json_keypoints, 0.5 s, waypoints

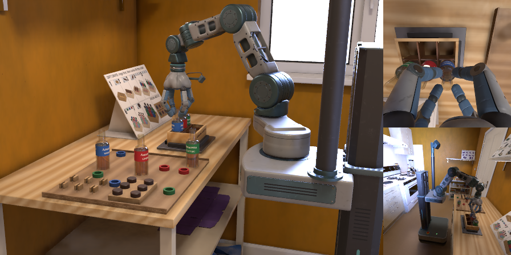R 514 -312 944, 0 0 -100, 69 72 0, 34, tips 0 -26 157, 27 0 157, 0 27 158, -26 0 157. Base. Camera -69 1365 1331, 29 -93 -25, -95 -30 1
{"arm": {"points": [514.0, -312.0, 1063.8, 495.5, -331.4, 943.8, 532.8, -292.2, 943.9], "thumb": [0.0, -26.5, 157.4], "index": [27.5, 0.0, 157.2], "middle": [0.0, 26.7, 157.9], "ring": [-26.1, 0.0, 157.1]}, "base": [0.0, 0.0, 0.000]}

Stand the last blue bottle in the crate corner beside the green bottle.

{"arm": {"points": [515.4, -306.4, 1089.8, 495.7, -327.1, 969.7, 535.4, -285.5, 969.8], "thumb": [0.0, -28.5, 157.5], "index": [27.6, 0.0, 157.1], "middle": [0.0, 27.7, 157.9], "ring": [-28.0, 0.0, 157.0]}, "base": [-0.1, 0.0, 0.000]}
